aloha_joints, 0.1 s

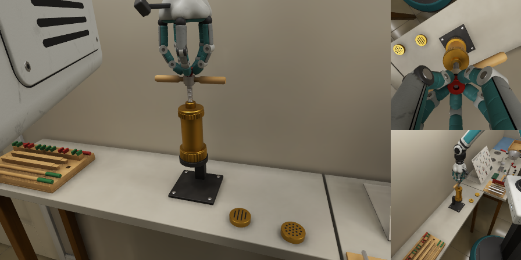R joints 26 26 117 0 37 -9, 477 -208 327, 0 0 -100, 96 -29 0, 19, tips 0 -17 147, 17 -6 146, 10 15 146, -10 14 146, -16 -5 147. Torso joints 910. Base. Camera -67 -163 433, 90 -9 -42, -12 -99 -5
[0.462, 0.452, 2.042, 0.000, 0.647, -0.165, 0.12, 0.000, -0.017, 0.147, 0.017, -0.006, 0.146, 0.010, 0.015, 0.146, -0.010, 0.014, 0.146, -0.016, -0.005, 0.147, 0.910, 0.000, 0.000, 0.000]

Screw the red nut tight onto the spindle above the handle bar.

[0.460, 0.452, 2.042, 0.000, 0.648, 0.290, 0.02, 0.000, -0.004, 0.139, -0.001, 0.002, 0.136, 0.000, -0.001, 0.136, 0.000, 0.000, 0.137, 0.003, -0.002, 0.136, 0.910, 0.000, 0.000, 0.000]
